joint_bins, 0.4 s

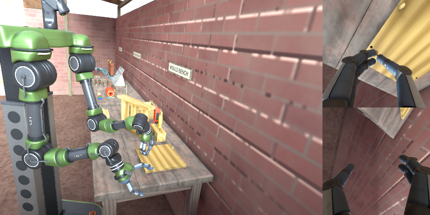R joints 3 -10 120 -11 -78 -48, 555 -220 114, 81 30 -50, 17 69 70, 104, tips 0 -61 145, 12 60 147, -12 60 147. L joints -28 13 100 -41 -103 -111, 524 69 87, 0 1 -100, 58 81 0, 1, tips 0 10 145, 12 -9 147, -12 -7 147. Torso joints 588. Base. Camera 626 -1017 745, -3 95 -31, 99 6 8

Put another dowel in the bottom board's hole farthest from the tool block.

128 128 128 128 128 128 211 128 128 128 128 128 128 128 128 128 125 126 119 129 136 136 1 128 128 128 128 128 128 128 128 128 128 128 128 128
